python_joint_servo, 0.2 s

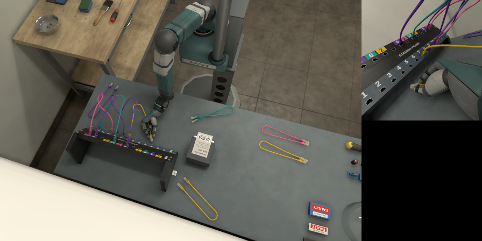R joints -76 64 112 -69 78, 171 600 859, -40 85 -36, 91 42 -1, 1, tips 16 35 125, 16 57 126, 6 44 68. Torso joints 674. Base. Camera -167 933 2090, 16 -34 -93, -95 -30 -5
arm.servo_j([-1.329, 1.116, 1.956, -1.205, 1.358])
arm.gripper.move(0.001)
arm.move_thumb(0.016, 0.035, 0.125)
arm.move_index(0.016, 0.057, 0.126)
arm.move_middle(0.006, 0.044, 0.068)
torso.move(0.674)
base.move(0.000, 0.000, 0.000)

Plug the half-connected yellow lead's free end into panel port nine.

arm.servo_j([-1.328, 1.019, 2.046, -1.157, 1.325])
arm.gripper.move(0.000)
arm.move_thumb(0.016, 0.045, 0.122)
arm.move_index(0.018, 0.047, 0.123)
arm.move_middle(0.006, 0.044, 0.065)
